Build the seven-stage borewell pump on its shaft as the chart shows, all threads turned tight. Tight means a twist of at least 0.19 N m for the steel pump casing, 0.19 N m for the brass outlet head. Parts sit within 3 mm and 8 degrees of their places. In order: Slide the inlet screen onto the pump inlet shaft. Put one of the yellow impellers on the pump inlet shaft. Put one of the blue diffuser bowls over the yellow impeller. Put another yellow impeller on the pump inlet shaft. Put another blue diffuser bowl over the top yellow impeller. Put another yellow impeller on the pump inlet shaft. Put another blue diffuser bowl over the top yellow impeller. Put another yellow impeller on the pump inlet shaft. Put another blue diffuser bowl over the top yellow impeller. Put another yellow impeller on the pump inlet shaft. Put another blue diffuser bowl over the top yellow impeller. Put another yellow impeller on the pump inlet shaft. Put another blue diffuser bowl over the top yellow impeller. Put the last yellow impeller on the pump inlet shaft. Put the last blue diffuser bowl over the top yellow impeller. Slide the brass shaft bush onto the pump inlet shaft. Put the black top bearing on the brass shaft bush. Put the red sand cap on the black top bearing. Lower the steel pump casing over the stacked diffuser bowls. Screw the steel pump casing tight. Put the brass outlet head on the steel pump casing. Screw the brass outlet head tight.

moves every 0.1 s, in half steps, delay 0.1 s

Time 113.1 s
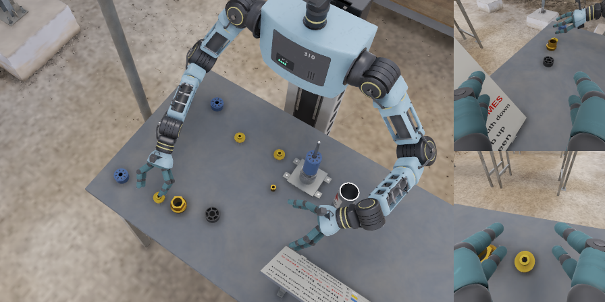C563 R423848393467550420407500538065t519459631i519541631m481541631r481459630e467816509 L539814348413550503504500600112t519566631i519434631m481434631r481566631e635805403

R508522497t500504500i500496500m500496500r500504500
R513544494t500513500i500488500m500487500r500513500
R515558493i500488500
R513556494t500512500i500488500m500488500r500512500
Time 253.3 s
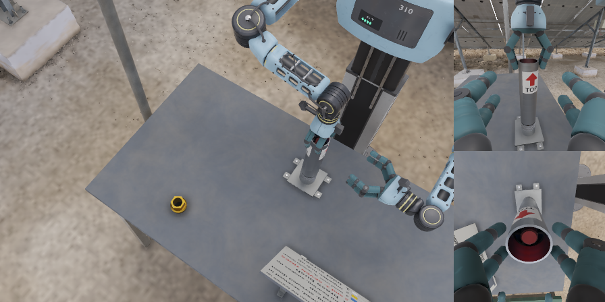C563 R560795410500600501563499577059t519462631i519538631m481538631r481463631e507729464 L588794383428500569569500572085t518550631i519449631m481449631r481550631e668773407

R499498503498374501500
R500500504500390500500
R500500504500410500500
R499500503500444500500
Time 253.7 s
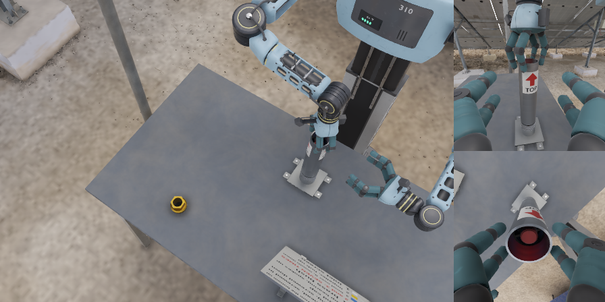C563 R560795410500600500484500599059t519462631i519538631m481538631r481463631e507727463 L588794383428500569569500572085t518550631i519449631m481449631r481550631e668773407

R501498502500472500500
hold
hold
hold
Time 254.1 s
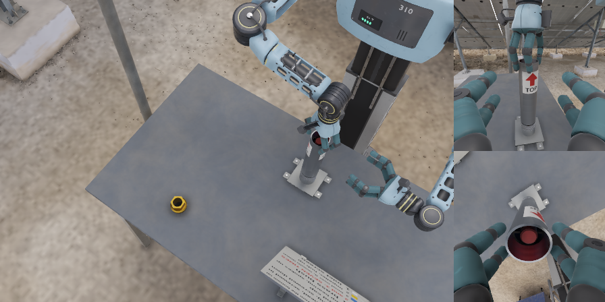C563 R560795410500600501460499592059t519462631i519538631m481538631r481463631e507726462 L588794383428500569569500572085t518550631i519449631m481449631r481550631e668773407

R499500503500502500500t500506500i500495500m500495500r500505500
R499500503500506500500t500510500
R499500503500520500500t500505500i500495500m500495500r500505500e498496501
R499498503498538501500t500505500i500495500m500495500r500505500
R499498503498570501500t500499499i500495500m500495500r500505500
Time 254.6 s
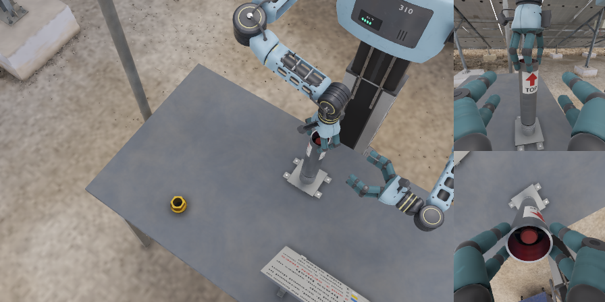C563 R561795410500600501462499593050t519468631i519534631m481534631r481466631e507726462 L588794383428500569569500572085t518550631i519449631m481449631r481550631e668773407

R499500506500600500500t500501499i500499500m500499500r500501500
R500500504499620498500t500507499i500491499m500491499r500509499
R499500503500626500500t500515497i500482496m500483496r500518496
R499500503500628500500t500519496i500475493m500476493r500525493e500514504
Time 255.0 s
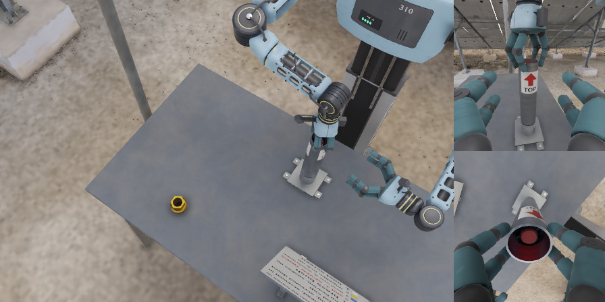C563 R561795409500600500515500599046t519468631i519531631m481531631r481469631e507728463 L588794383428500569569500572085t518550631i519449631m481449631r481550631e668773407

R500500504500628500500
R499500506500630500500t500515496i500477493r500522493
R500498504500630500500t499514496i500479494m500480494r500520494
R500498504500630500500t499513497i500480495m500481495r500519495
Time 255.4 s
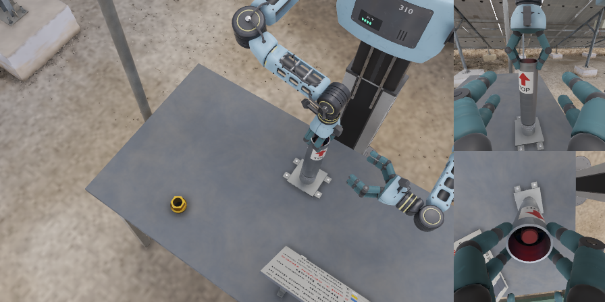C563 R560795409500600500579500561042t519471631i519530631m481529631r481471631e507731464 L588794383428500569569500572085t518550631i519449631m481449631r481550631e668773407

R500498504500628500500t499512497i500481495m500482495r500518495
R500500504500628500500e503518505
R500500504500630500500
R500498504500630500500
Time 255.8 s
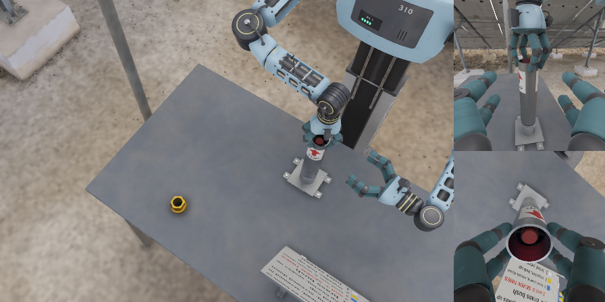C563 R560795409500600500599500488043t519471631i519530631m481529631r481471631e508735465 L588794383428500569569500572085t518550631i519449631m481449631r481550631e668773407

R500498504500630500500
R500500504500628500500
R500498504500628500500
R500498504498628501500e507522507
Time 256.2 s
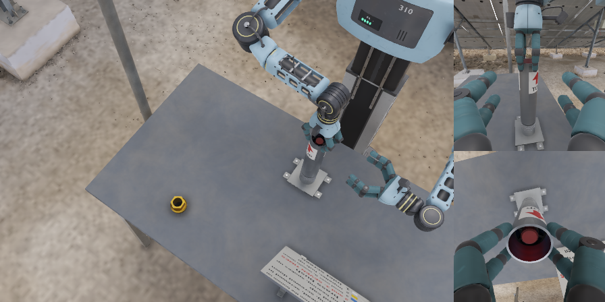C563 R560795409500600500562500422043t519471631i519530631m481529631r481471631e509739466 L588794383428500569569500572085t518550631i519449631m481449631r481550631e668773407

R500500504498630501500
R500498504500630500500
R500500504500630500500
R500498504500630500500e511524507
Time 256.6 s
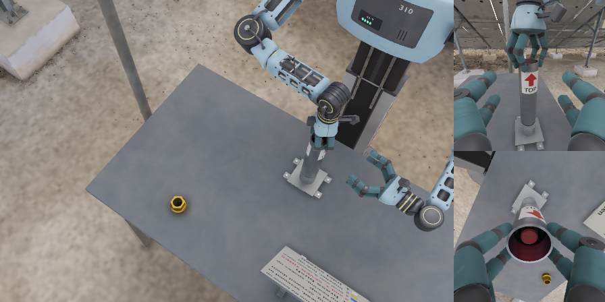C563 R560795410500600500490500401043t519471631i519530631m481530631r481471631e510743468 L588794383428500569569500572085t518550631i519449631m481449631r481550631e668773407

R500498504500628500500
R499498503500628500500
R499500503498628501500
R499498503498630501500
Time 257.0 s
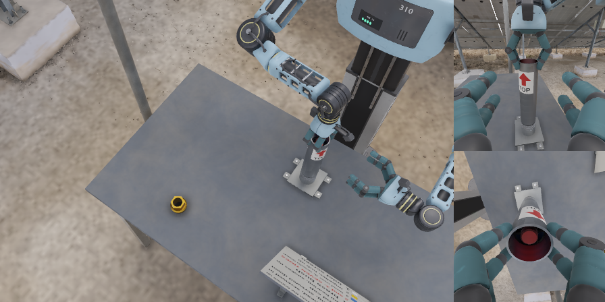C563 R560795410500600500423500436043t519471631i519530631m481530631r481471631e513748469 L588794383428500569569500572085t518550631i519449631m481449631r481550631e668773407

R499498503498630501500e519530507
R499500503500630500500
R499500503500626500500
R499498503500610500500
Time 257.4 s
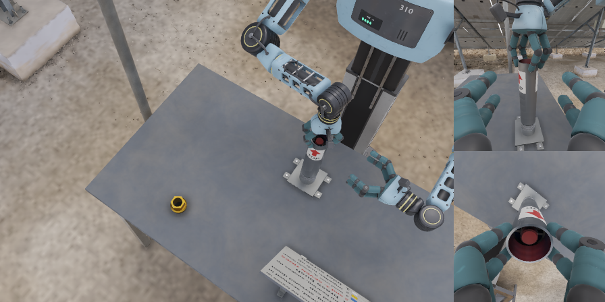C563 R561795410500600500400500508043t519471631i519530631m481529631r481471631e516753471 L588794383428500569569500572085t518550631i519449631m481449631r481550631e668773407

R499498503498590501500e516520507
R498498504498556501500
hold
R498498504500508500500
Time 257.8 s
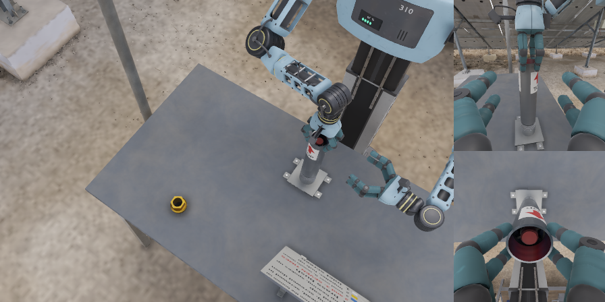C563 R561796409500600500420500561043t519471631i519530631m481530631r481471631e519757472 L588794383428500569569500572085t518550631i519449631m481449631r481550631e668773407

hold
hold
R499498503500498500500t500509498i500485496m500486496r500514496
R499498503500494500500t500503499i500495499m500495499r500505499
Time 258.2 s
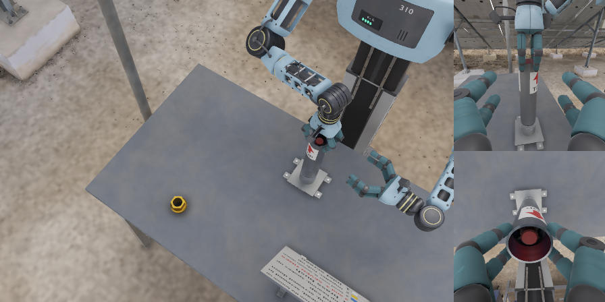C563 R561796409500600500423499564043t519471631i519530631m481529631r481471631e519758472 L589794383428500569569500572085t518550631i519449631m481449631r481550631e668773407

R499498503500480500500t500499500i500501500m500501500r500499500
R499498503500462500500t500497500i500503500m500503500r500497500
R499500503500430500500t500495500i500505500m500505500r500495500
R500500504500400500500t500493500i500507500m500507500r500493500
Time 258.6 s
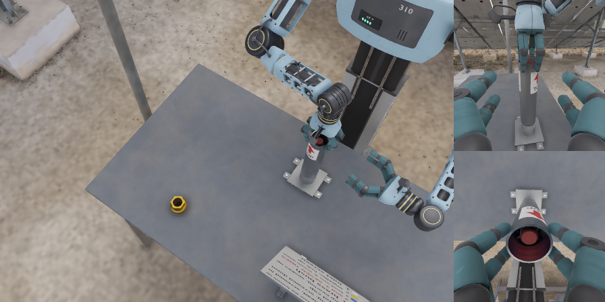C563 R560795409499600500417499556047t519469631i519532631m481531631r481469631e519757472 L588794383428500569569500572085t518550631i519449631m481449631r481550631e668773407

R500500504500380500500i500505500m500506500e474466493
R498498504499372498500m500504500r500496500
R499498503499370498500r500499500
R499498503500370500500
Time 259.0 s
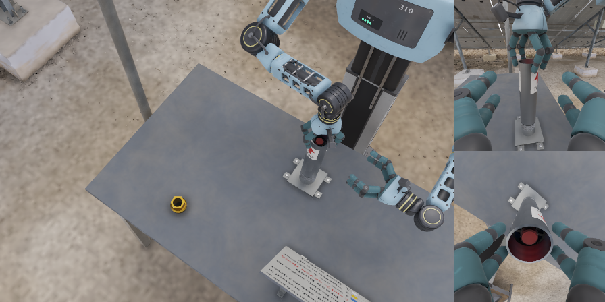C563 R560796410499600500401499484059t519462631i519537631m481537631r481462631e515752470 L588794383428500569569500572085t518550631i519449631m481449631r481550631e668773407

R500498504500370500500
R499498503500372500500
R499500503500372500500e484466489
R499500503500370500500
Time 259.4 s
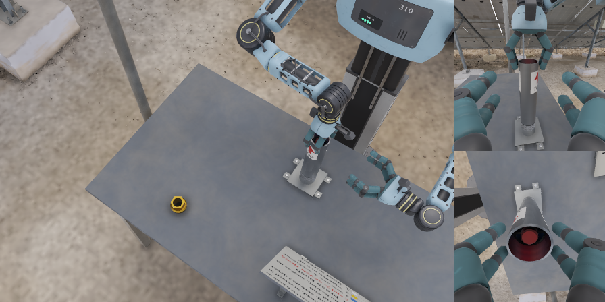C563 R560795410500600499441499420059t519462631i519537631m481538631r481462631e512747469 L588794383428500569569500572085t518550631i519449631m481449631r481550631e668773407

R499500503500370500500
R499498503502370499500
R499498503502372499500
R499498503500372500500
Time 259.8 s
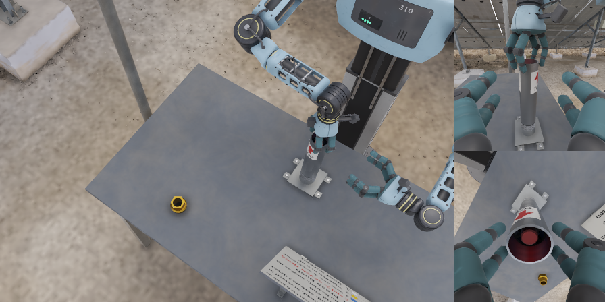C563 R560796410500600500514500401059t519462631i519537631m481538631r481462631e510742467 L588794383428500569569500572085t518550631i519449631m481449631r481550631e668773407

R499498503500370500500
R500498504500370500500e494472490
R500498504500370500500
R501500502500370500500
